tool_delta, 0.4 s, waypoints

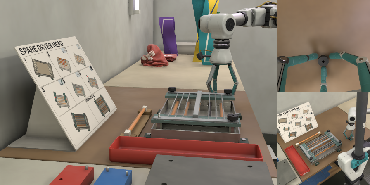R 308 334 1386, 0 100 0, 80 0 60, 33, tips 0 -24 200, 20 11 199, -20 11 199. Camera 325, 0 21 98, 100 0 0

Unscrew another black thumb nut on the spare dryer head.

R492491443501500522499t500500500i499499500m500500500
